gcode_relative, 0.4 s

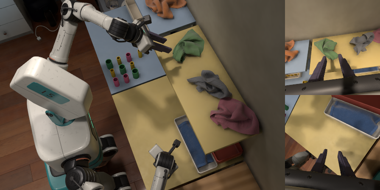R 382 -204 134, 7 36 -93, 39 -87 -31, 38. L 542 121 486, 67 0 -74, 0 -100 1, 42. Base. Camera 267 -600 1515, 9 46 -88, 93 -35 -9

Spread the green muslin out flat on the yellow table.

T2 G91 G1 X1.0 Y-8.2 Z-11.2 A0.1 B-0.9 C7.7 S42.2
